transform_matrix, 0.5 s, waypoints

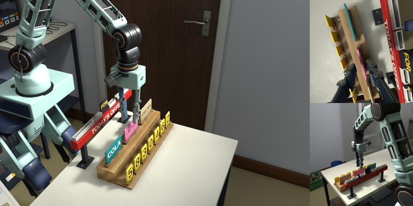R 503 -62 146, 1 0 -100, -100 0 -1, 30. Camera 933 -853 783, -33 77 -55, 92 40 1
matrix: 0.002 -1.000 0.007 0.503 -1.000 -0.002 -0.002 -0.062 0.002 -0.007 -1.000 0.146; gripper: 0.030

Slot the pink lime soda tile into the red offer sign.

matrix: 0.006 -1.000 0.005 0.502 -1.000 -0.006 0.006 -0.060 -0.006 -0.005 -1.000 0.108; gripper: 0.000
